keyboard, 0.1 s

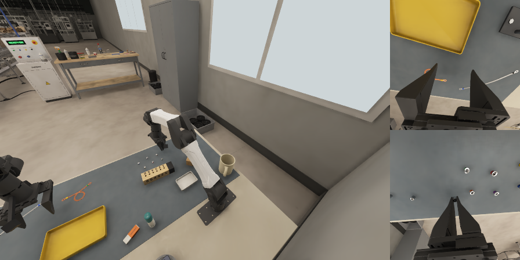R -211 622 590, -8 100 5, -75 -3 -66, 8. L -572 552 178, 1 100 -3, -81 -1 -58, 75. Camera 658, 0 62 78, 100 0 0

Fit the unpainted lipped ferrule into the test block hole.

R> d10 r18 s1 e1 j1 x4
